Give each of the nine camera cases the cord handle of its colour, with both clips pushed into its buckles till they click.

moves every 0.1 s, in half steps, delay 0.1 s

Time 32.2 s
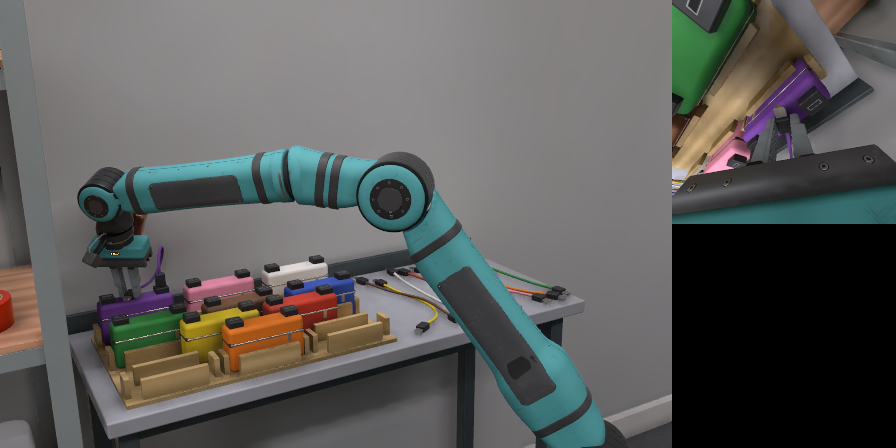C516 R391634611504596527401500517019

R512496497500582500500
R512498497502570498500
R508498497502546498500
hold
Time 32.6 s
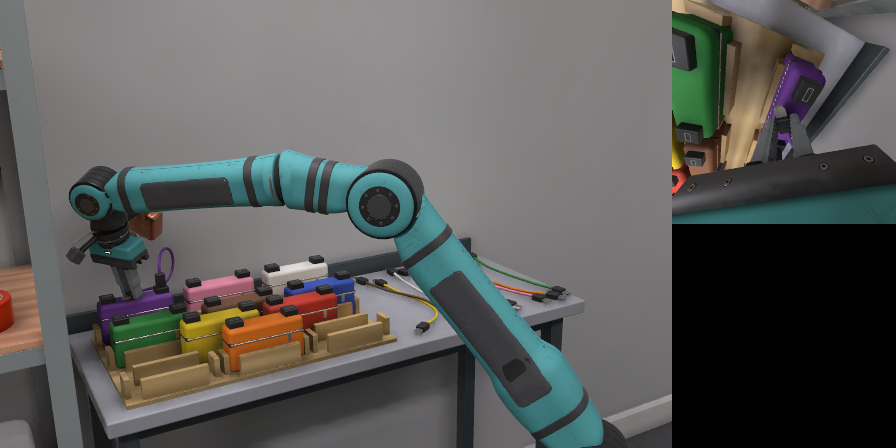C516 R392634611515596523417500556019

R504496500500510500500
hold
hold
hold
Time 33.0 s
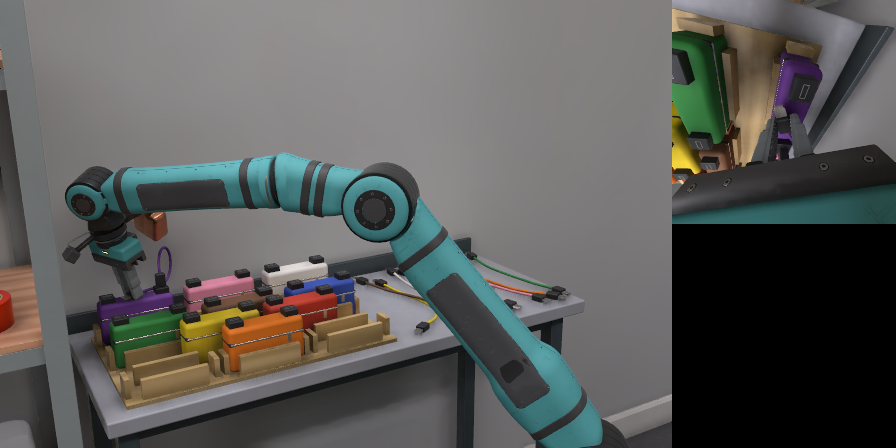C516 R393633611517596522421500561019

hold
R502496500500500500510
R502496500500500500507
hold
hold
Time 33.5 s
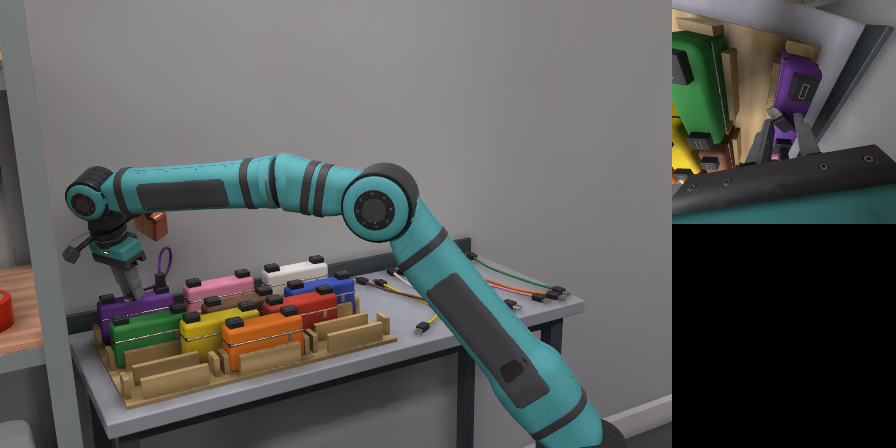C516 R393633611517596522421500561026

R504498500498500502500
R504496500489500509500
R504496500476500521500
R504494500455500535500
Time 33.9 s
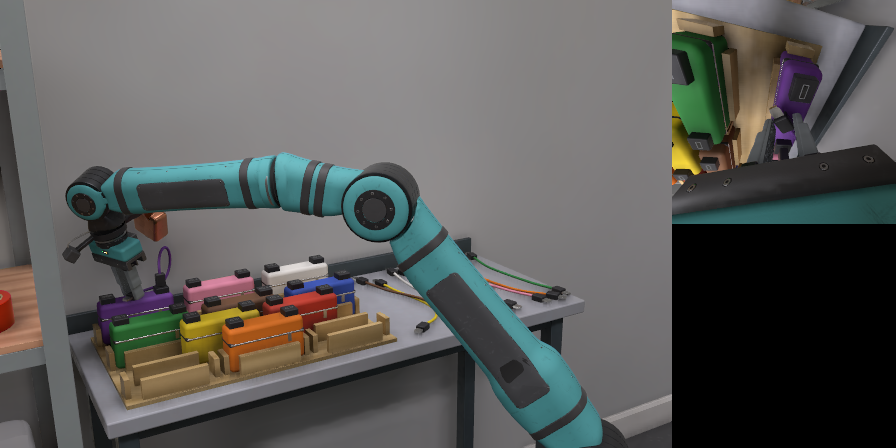C516 R393634611515597519421500561026

R504492500440500546500
R504492500429500553500
R502492502427500558500
R502490502435500553500
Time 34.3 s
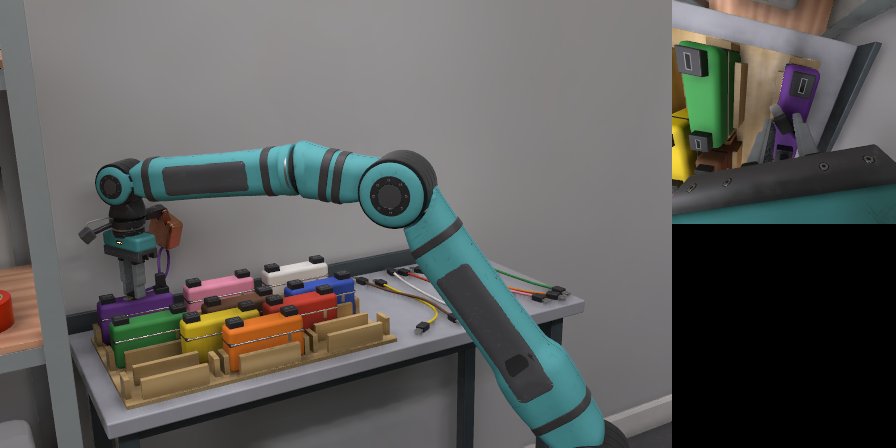C516 R393633611492599489421501561026

R502490502448500543500
R502494502467500528500
R502500502
hold
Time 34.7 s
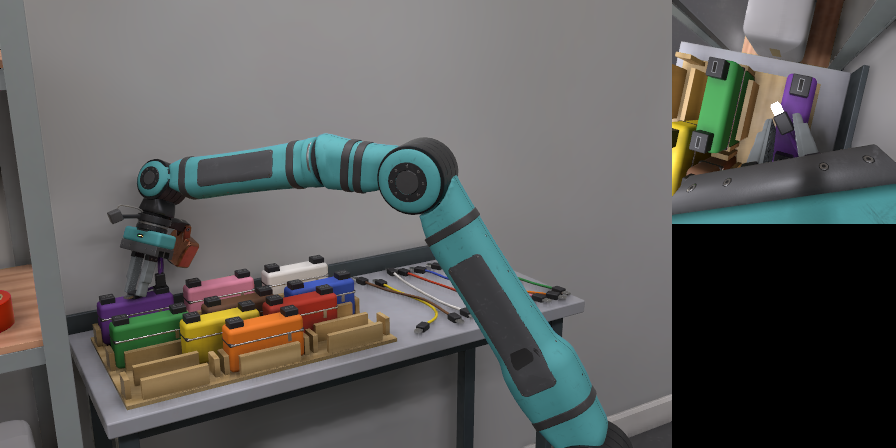C516 R393633611472589463421500561026

hold
hold
hold
hold
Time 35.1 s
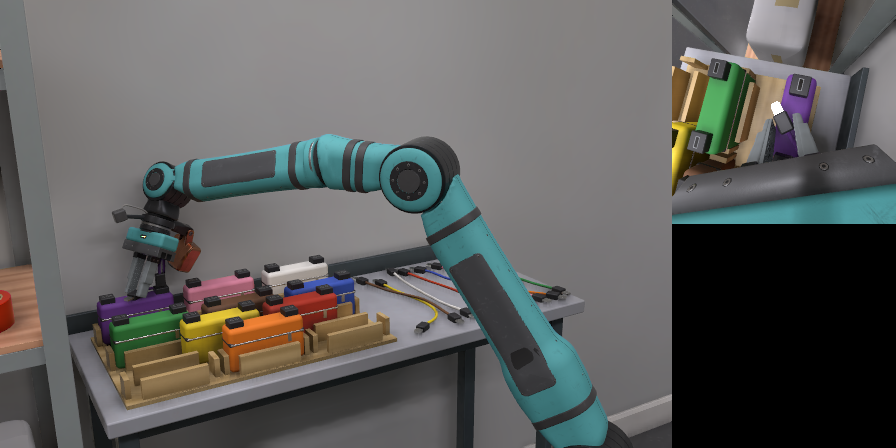C516 R393633611471588462421500561026

R502498500500500500490
R502498500500500500490
R502498500498500500490
R504498500498500502490
R504498500500500502490
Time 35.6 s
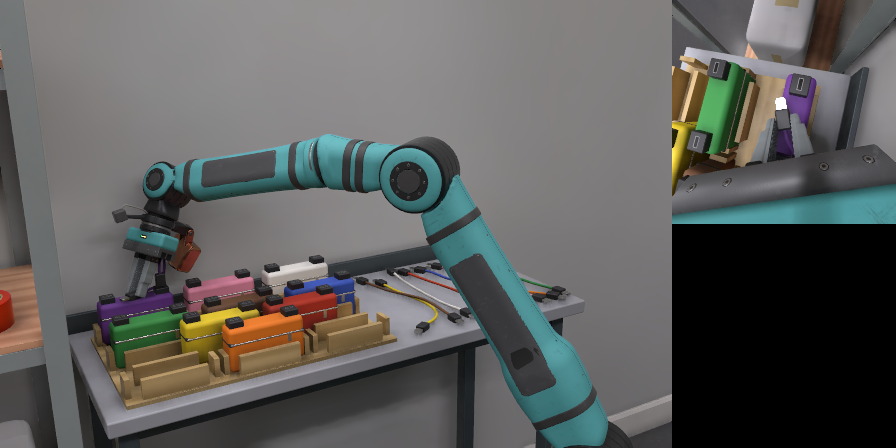C516 R393633611471588461421500561020

R504498500500500500490
hold
R502498500
R502496500
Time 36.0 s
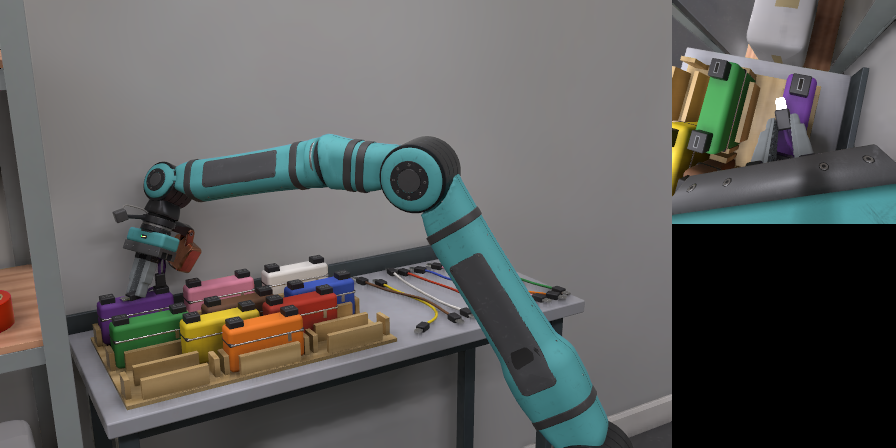C516 R393633611471587461421500561019

R502490500504500502500
R500482500508500503500
R498470498521496506500
R494460499535492510500
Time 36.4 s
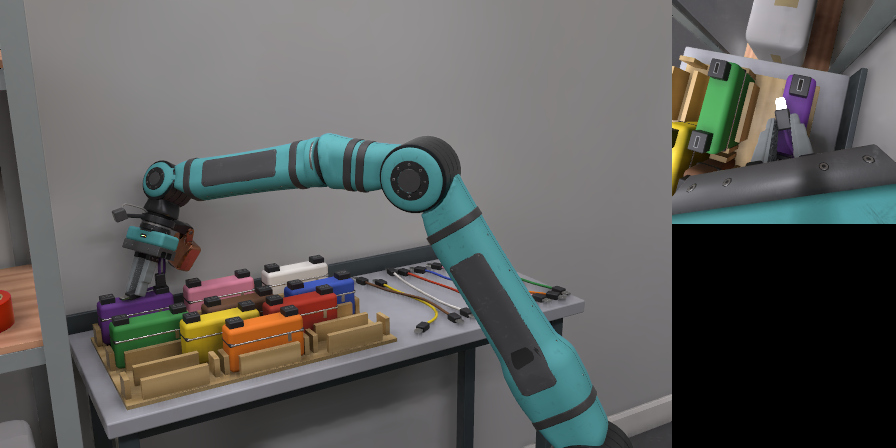C516 R393632611470589465421497561019

R490450497556486514500
R485444495574482517500
R481446492590474515500
R477450492604466512500
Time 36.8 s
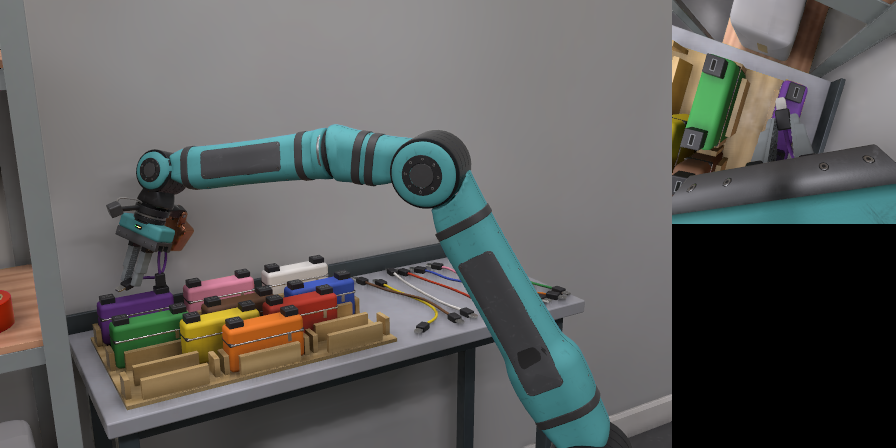C516 R391625610465593493417473548019

R473460491611458503500
R471466491612452495500
R471476489613448482500
R471482489610446475500
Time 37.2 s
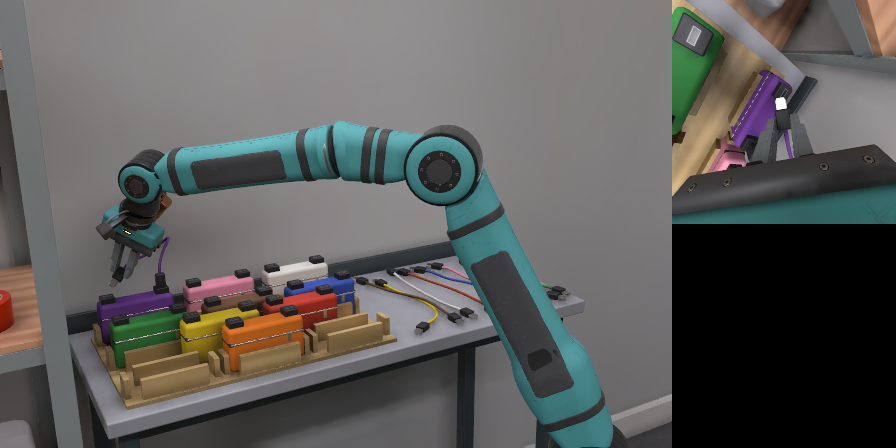C516 R386620609462585538409458505019

R473492489605448469500
R475500489597454468500
R479506490582462472500
R483508492566470477500
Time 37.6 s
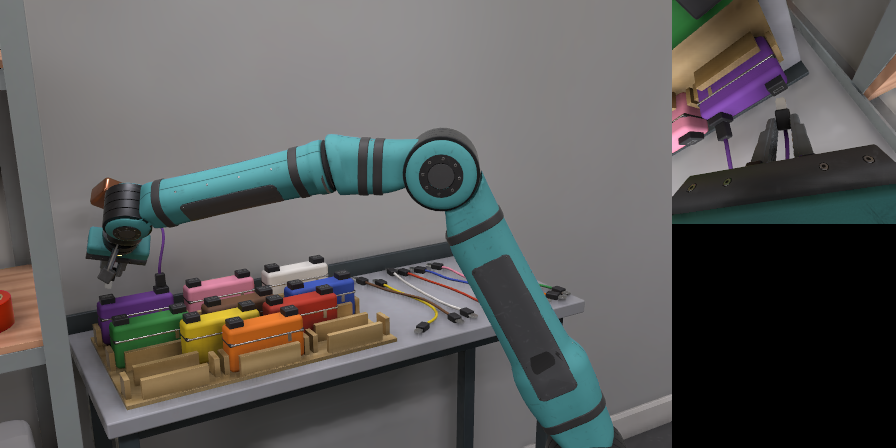C516 R382620608461562568409482464019

R487510495547480483500
R494510499531488489500
R498508498518494494500
hold
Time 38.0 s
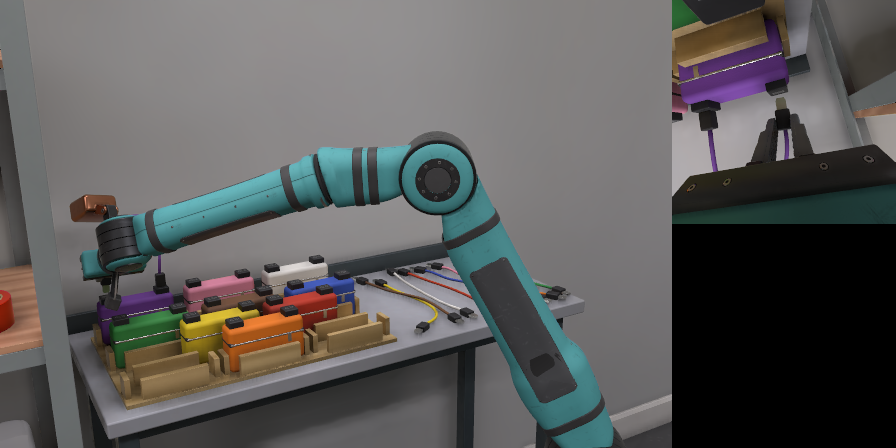C516 R380622607459550576412498453019

hold
hold
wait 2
R502500500
R500504500500500498500
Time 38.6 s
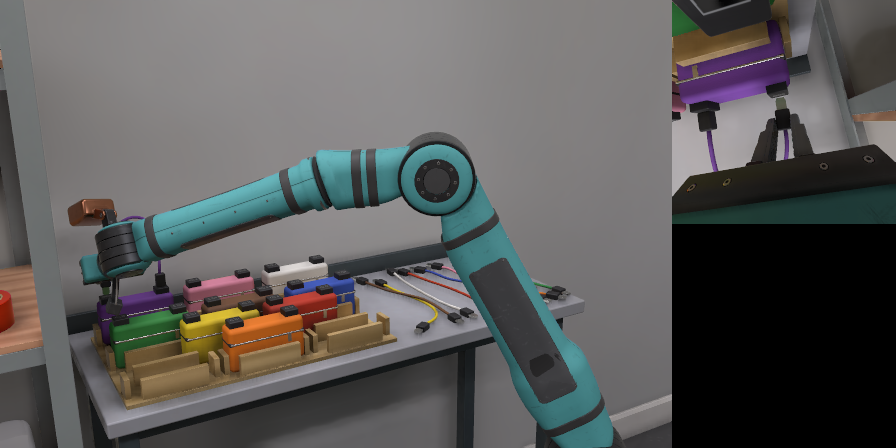C516 R380622607459549577412499453019

R500510500
R502516500
R502518500
R504520500
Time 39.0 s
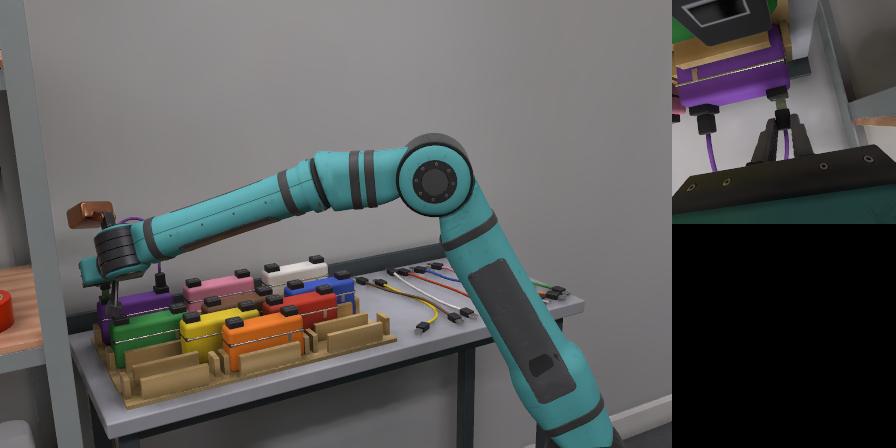C516 R380624607459549577412500453019

R502524500500500500500
R502528500
R502526500
hold
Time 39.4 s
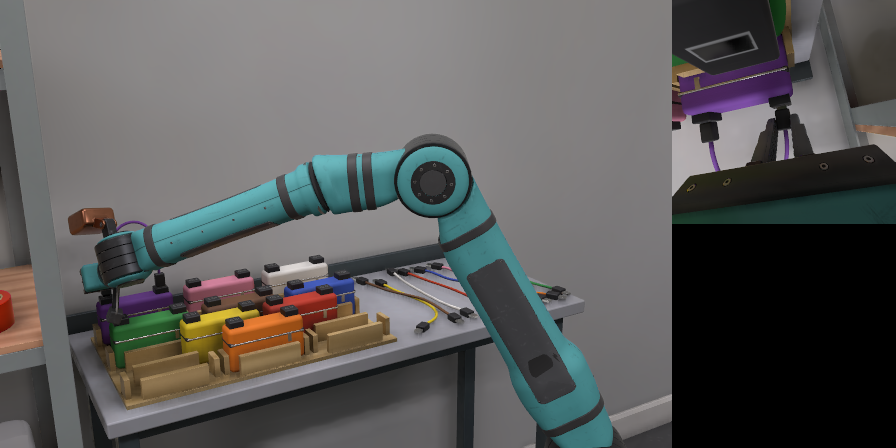C516 R380628607459548577412500453019

R502508500
R502502500
R502500500
hold
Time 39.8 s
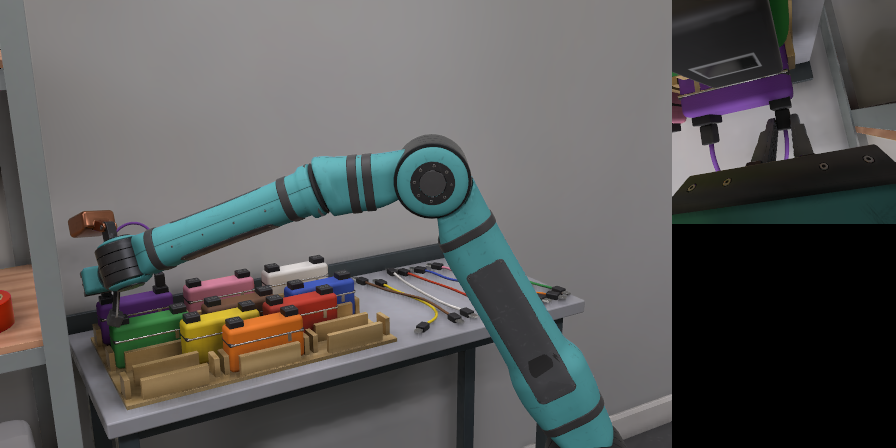C516 R380628607459548578412501453019

hold
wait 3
R502496500500500500500
hold
hold
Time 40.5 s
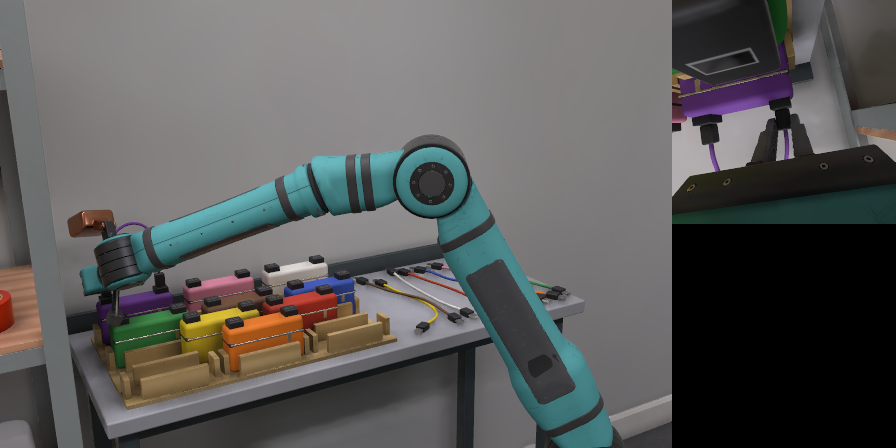C516 R380628607459548578412501453019

hold
hold
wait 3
R504496500500500500511
hold
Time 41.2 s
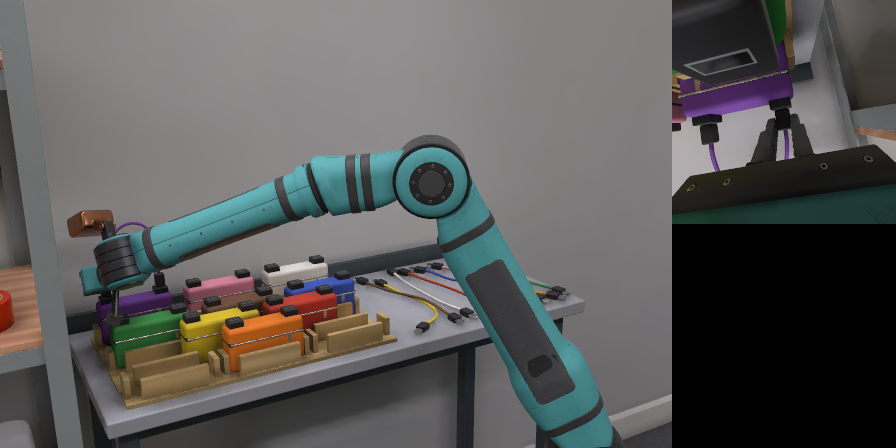C516 R380628607459548578412501453028

hold
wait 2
R505492493
R511486487498500500500
R520472478496500498500
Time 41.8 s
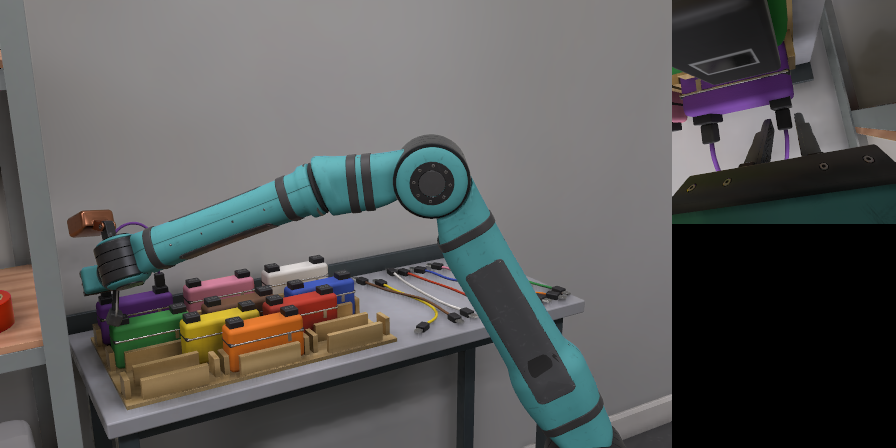C516 R380627606460548578412501453030

R531458473492500497500
R552450475489498495500
R574446480485498491500
R600450494483498488500
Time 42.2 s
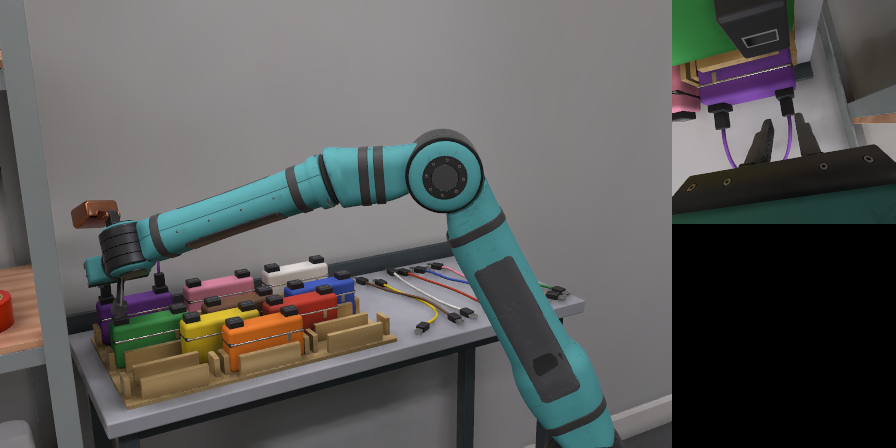C516 R387621603460553575412501453030

R621456508478500486500
R643472524474500483500
R656484536472500483500
R667494543470498481500
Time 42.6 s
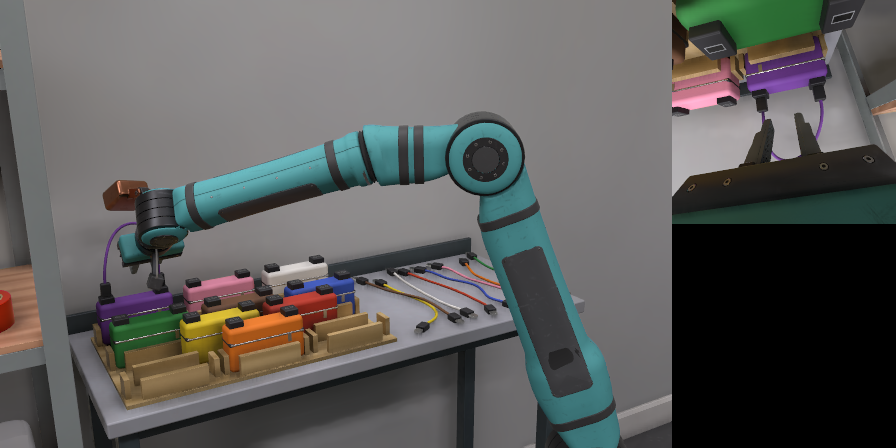C516 R407616605465565568412502452030

R670500547470498481500
R672500549472498481500
R670500549472500481500
R672500549472500481500
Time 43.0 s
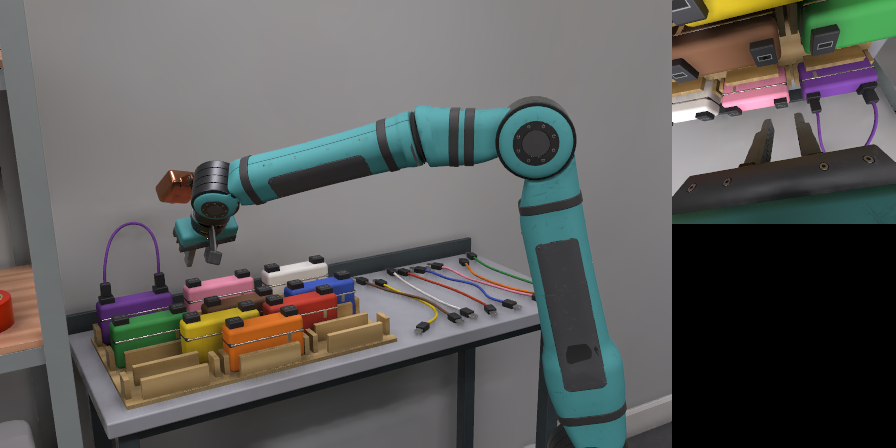C516 R433616613471578556413504451030

R672500549472500479500
R672500549472498479500
R670500547472498481500
R670502547470500481500
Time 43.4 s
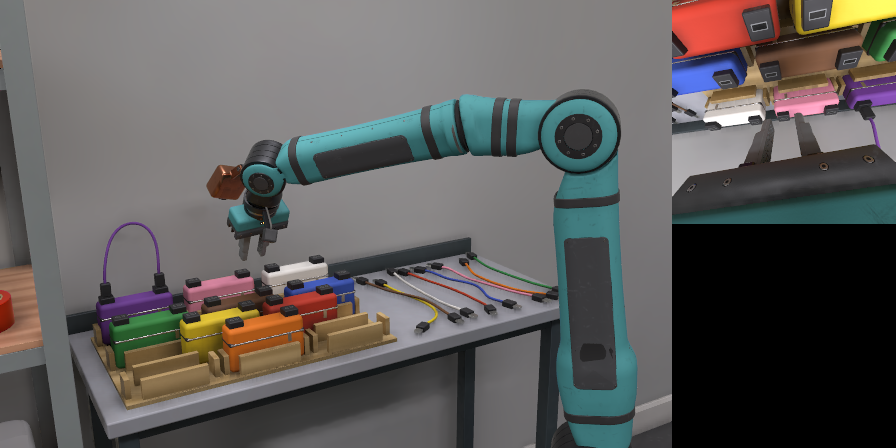C516 R459617621480588543414506449030

R670504549472500481500
R670506549472500481500
R670510549472498483500
R670512549472498483500
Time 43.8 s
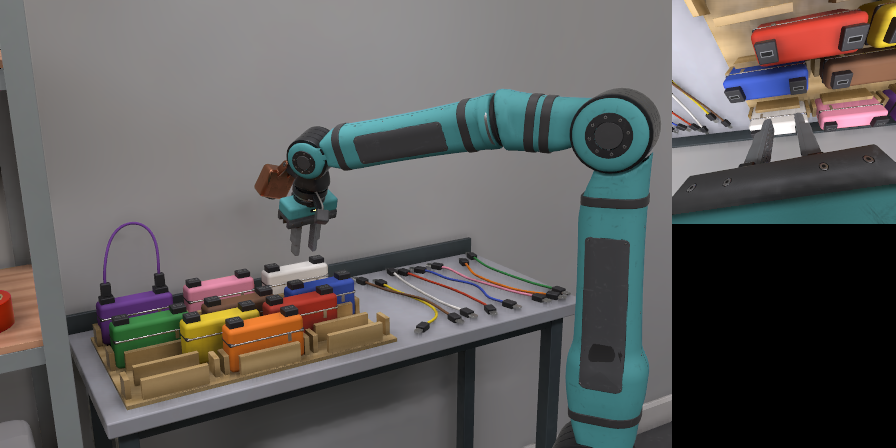C516 R485618629489595529415506448030

R670514549474498483500
R670518549474498483500
R670518549474498483500
R670520549474498483500
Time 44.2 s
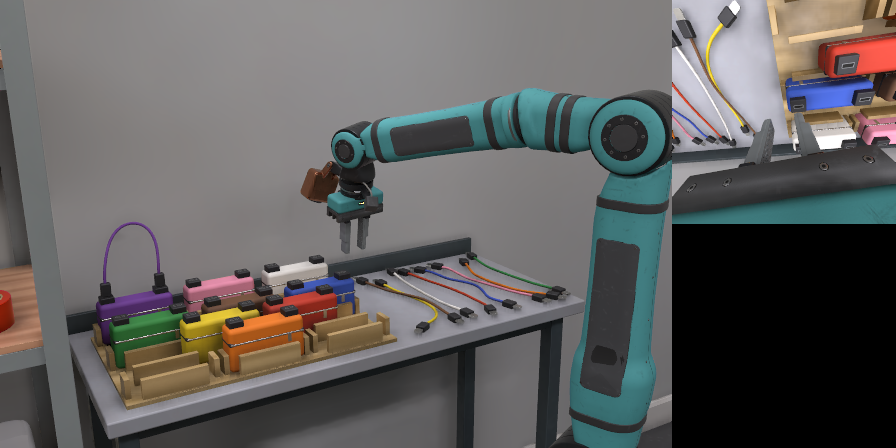C516 R511620636496599515416505446030

R670520549474498483500
R670518549474498483500
R670518549474498483500
R670520549474498483500
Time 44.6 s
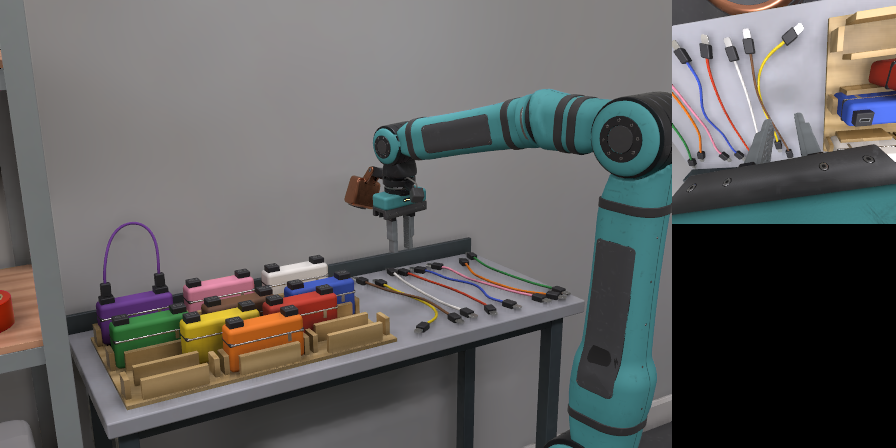C516 R537624644504600500417504444030

R670520549474498483500
R670520549474498483500
R670520549476498482500
R666522547476498482500
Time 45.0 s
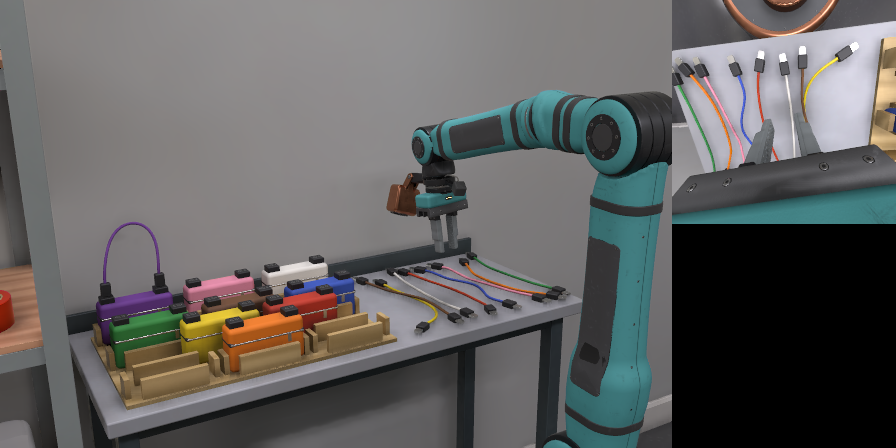C516 R563627652512598486418502442030

R659526546478498484500
R651530543478498486500
R641536542480500486500
R630540537483500488500
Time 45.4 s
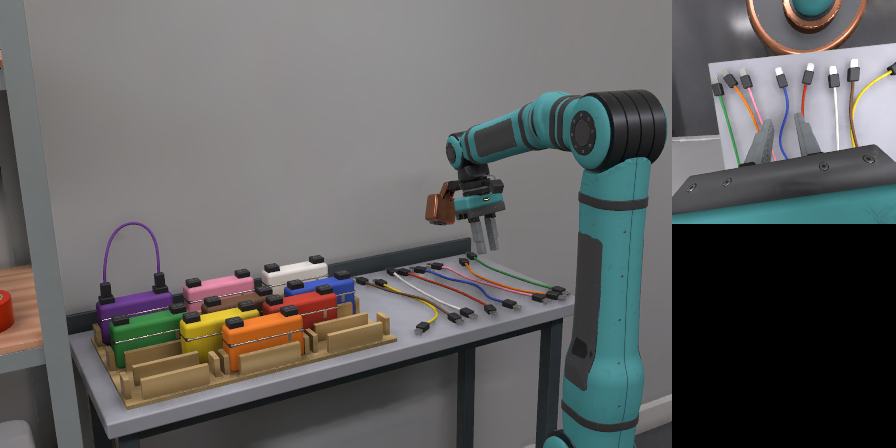C516 R587632659519595475419500442030

R622546536485498487500
R618548534487498489500
R612550533487498489500
R601544528489498491500
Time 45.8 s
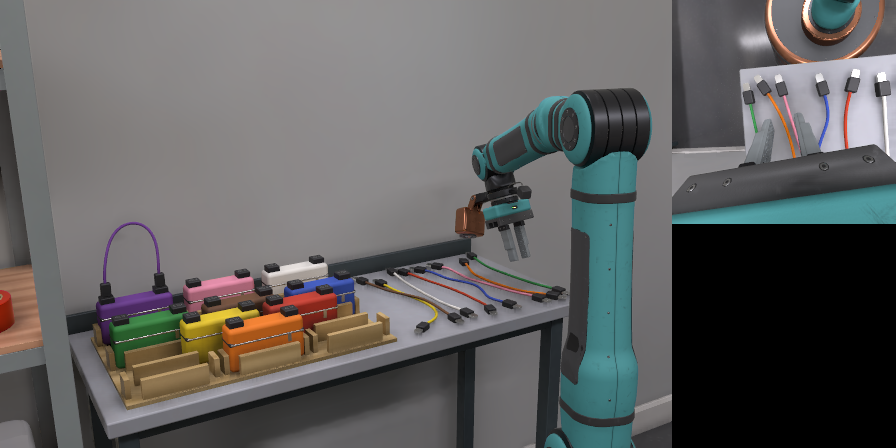C516 R605639664523592467419499441030

R587540525491498493500
R568530519493500493500
R550522515495500494500
R531512507
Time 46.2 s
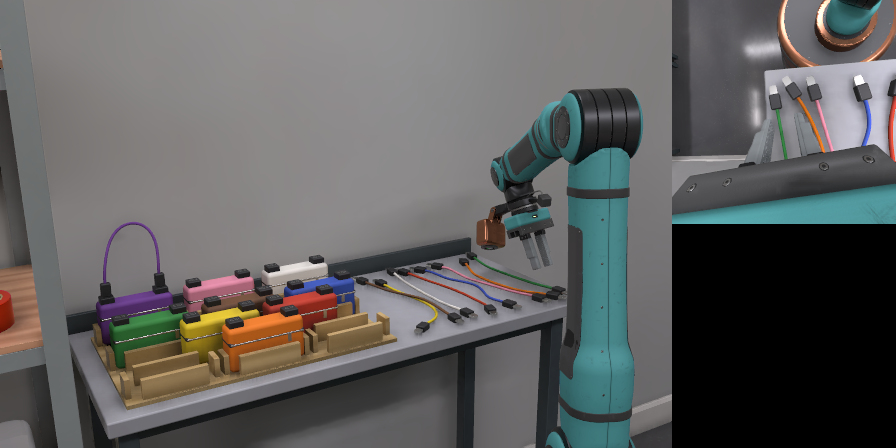C516 R617645668526589463419499441030

hold
hold
hold
hold
hold
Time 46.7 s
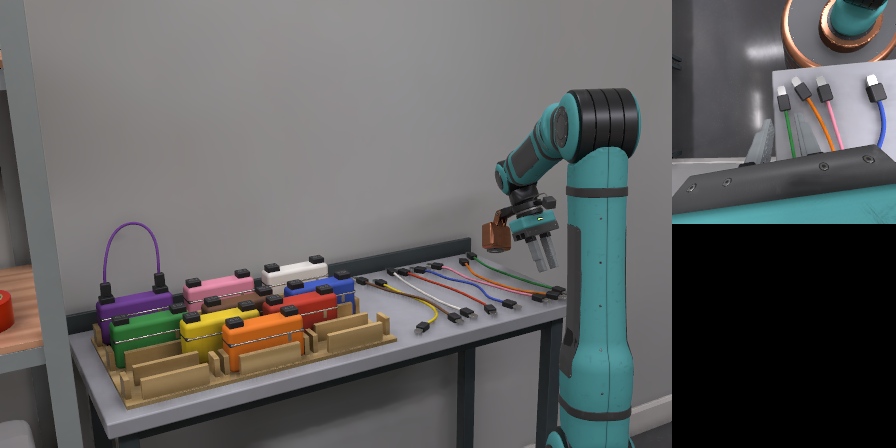C516 R619646668527589463419500441030

hold
R498498498
R496498496
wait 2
R500498498
hold
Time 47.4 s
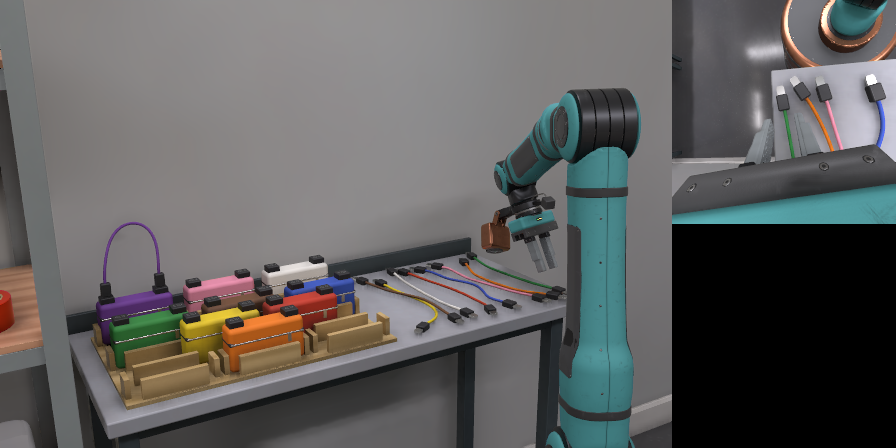C516 R618646668527589463419500441030

hold
R509506485500500500497
R517518472
R526532461
R528542459502502500500
R521542468
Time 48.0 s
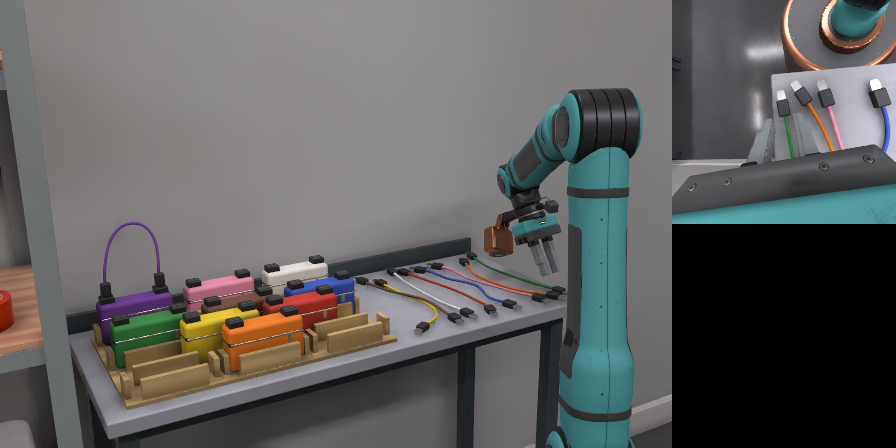C516 R621650665527589463419500441027

R514534478
R505520489
hold
hold
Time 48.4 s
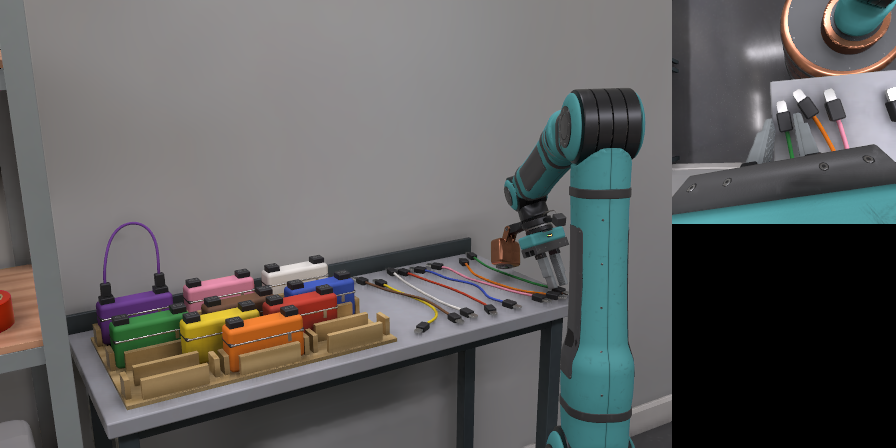C516 R623655662527589463419500442027

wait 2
R500500498
R500504498
R500508498
R500510498
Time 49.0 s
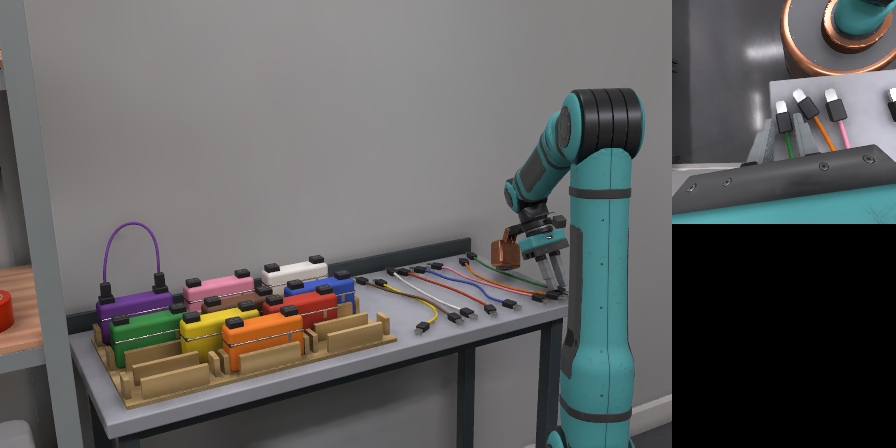C516 R623656661527589463419500442027

R500508498
R500508498
R500508498
R500498498
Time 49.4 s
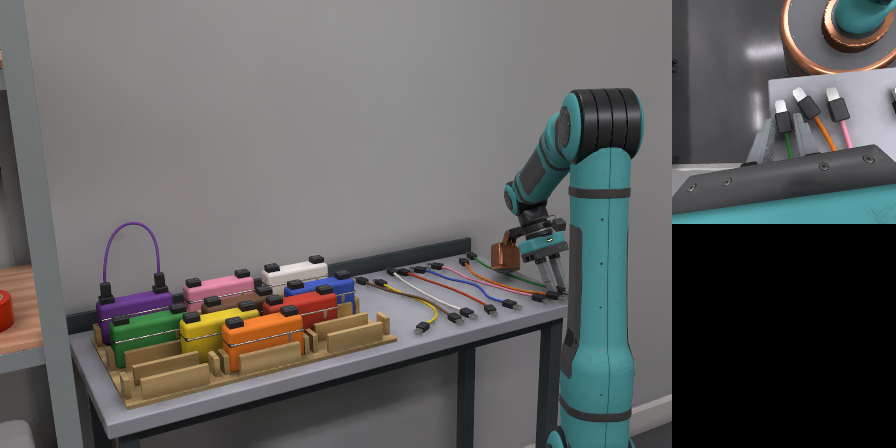C516 R623657662527589463419500442027

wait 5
R500498498500500500473
hold
hold
hold
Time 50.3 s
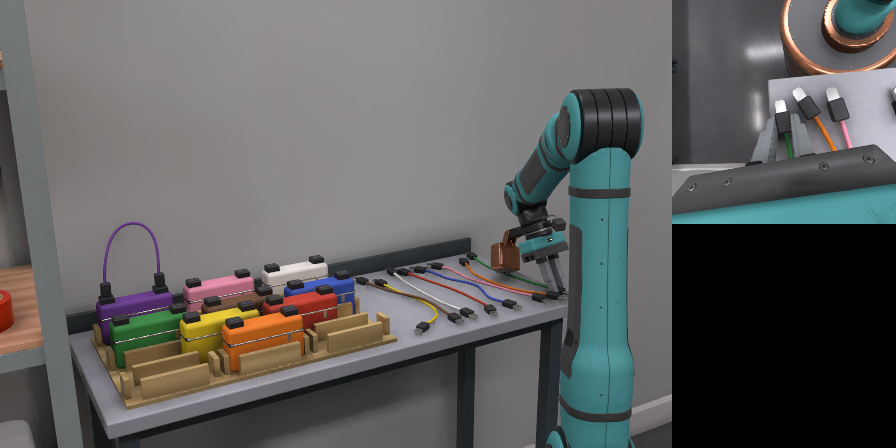C516 R623657662527589463419500442019

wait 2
R502496498
R502488498
R500478498502498502500
R496456504505496506500
R493434513507492509500
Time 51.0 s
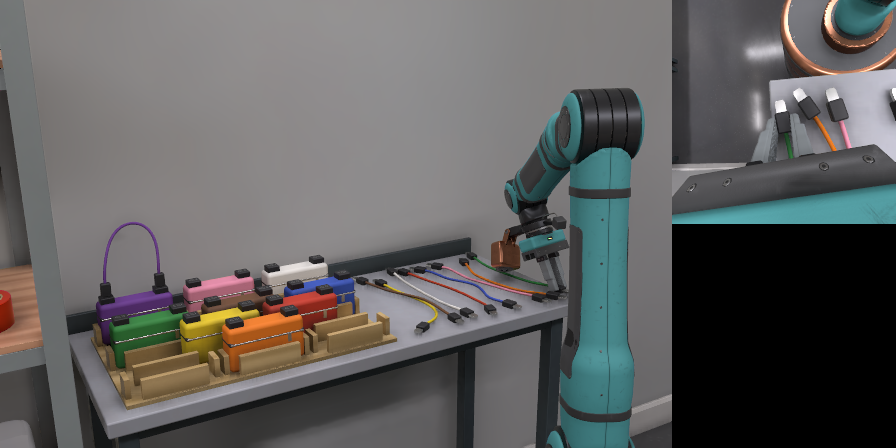C516 R623655662526589463419500441019

R490406525510488515500
R486384538514484521500
R477366555519480526500
R473354569523476530500
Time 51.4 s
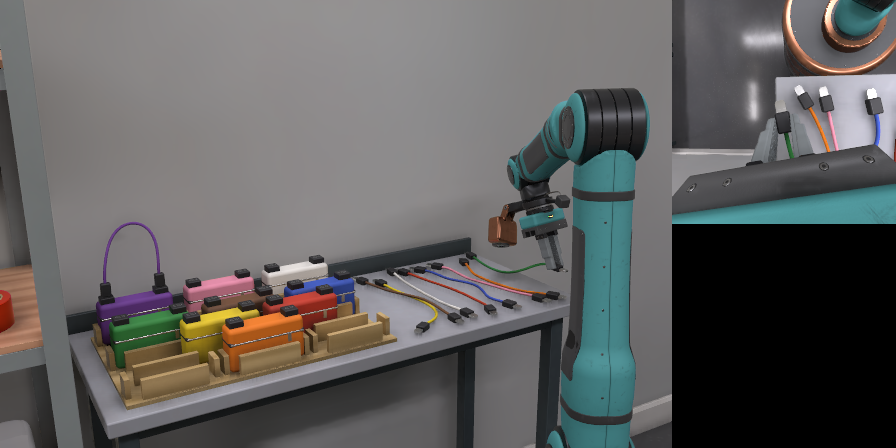C516 R621639667520594471424496435019

R466352582525474532500
R463354592525472532500
R458360603525472528500
R455368613525474526500
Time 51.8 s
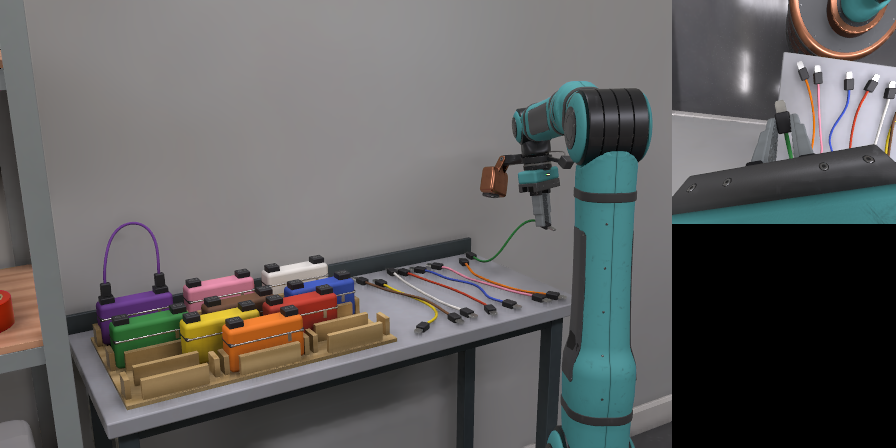C516 R615616681507599486435494424019

R452378621522474522500
R449386626520476520500
R449392628518476518500
R450394622516476514500
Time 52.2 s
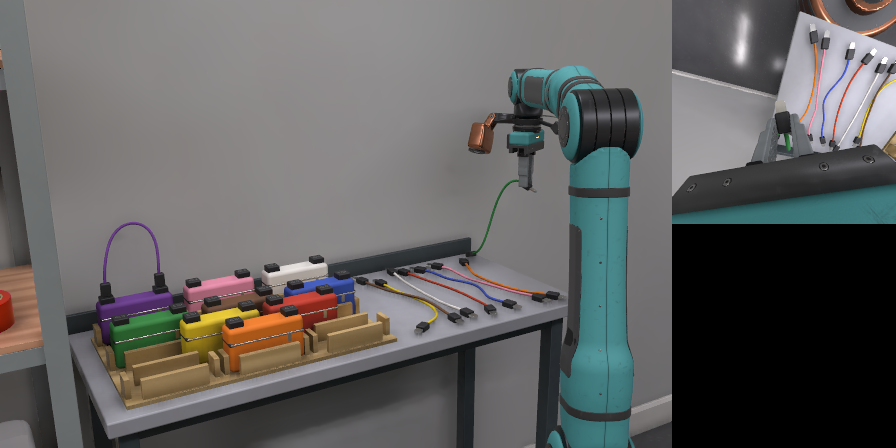C516 R608598700496600497447496415019

R457388607513476511500
R463382590511478509500
R472382565509482505500
R482390544506486503500
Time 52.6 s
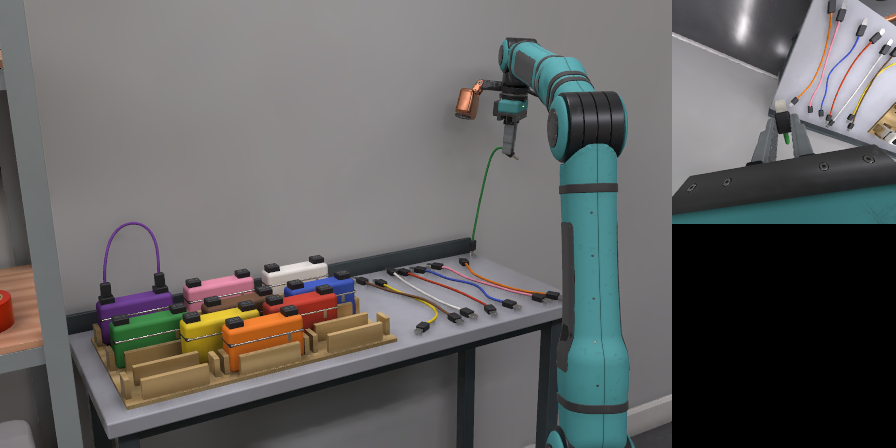C516 R602580716491600503458499409019

R490406523504490502500
R495424509
R498452502
R500474498500498500500
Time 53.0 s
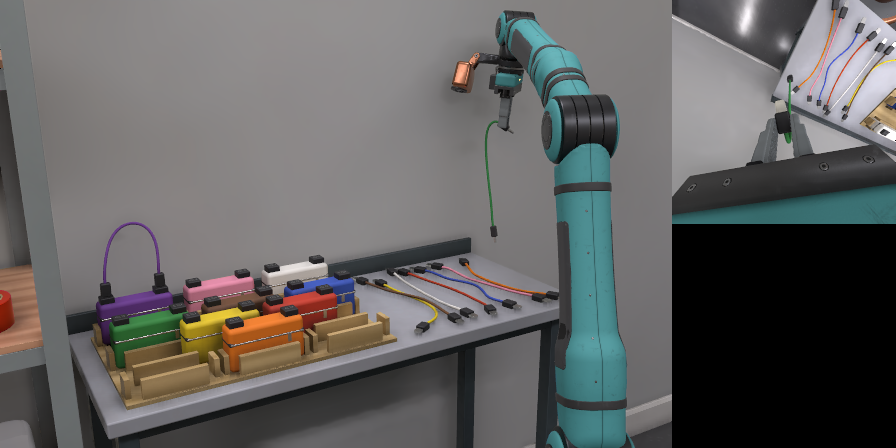C516 R600568719490599504462500408019

hold
hold
hold
hold
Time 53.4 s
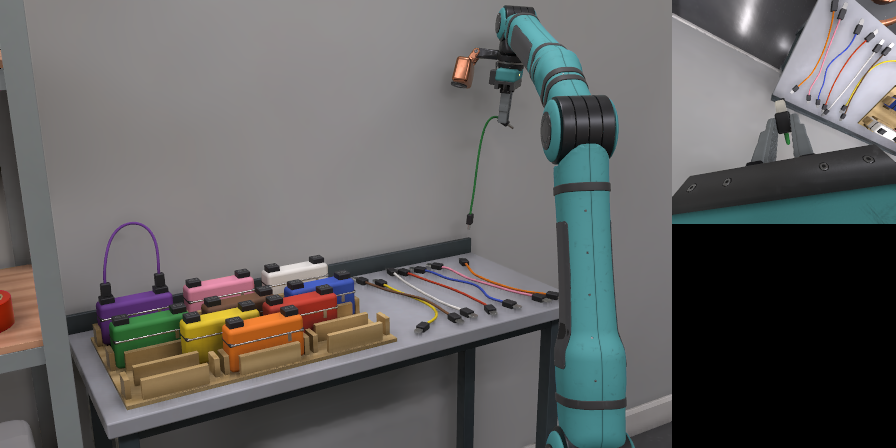C516 R601567719490599504462500407019

hold
hold
hold
hold
